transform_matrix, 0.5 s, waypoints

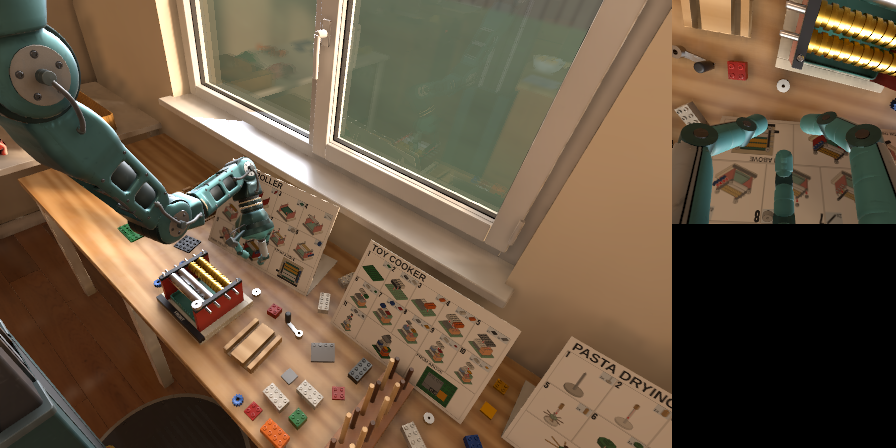R 446 51 170, 1 1 -100, 28 96 1, 38, tips 0 -27 152, 23 14 152, -23 13 152. Base. Camera -20 -530 918, 63 44 -64, 63 -77 10
matrix: -0.959 0.283 0.012 0.446 0.283 0.959 0.009 0.051 -0.009 0.012 -1.000 0.170; gripper: 0.038; thumb: 0.000 -0.027 0.152; index: 0.023 0.014 0.152; middle: -0.023 0.013 0.152
base: 0.000 0.000 0.000

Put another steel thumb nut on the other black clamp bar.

matrix: -0.796 -0.605 -0.006 0.436 -0.605 0.796 -0.001 0.049 0.006 0.003 -1.000 0.141; index: 0.024 0.013 0.152
